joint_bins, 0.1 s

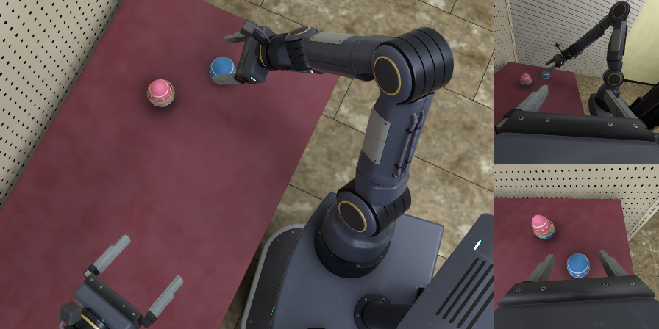R joints 34 9 -11 121 85 24 52, 436 -435 934, 75 2 -66, 2 -100 0, 87. L joints 5 28 11 90 48 90 77, 415 36 1130, -36 -90 -23, -93 32 18, 110. Torso joints 476. Camera 237 41 2116, 7 -22 -97, -96 -29 0

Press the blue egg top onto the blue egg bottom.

128 128 128 128 128 128 128 202 128 128 128 128 128 128 128 255 128
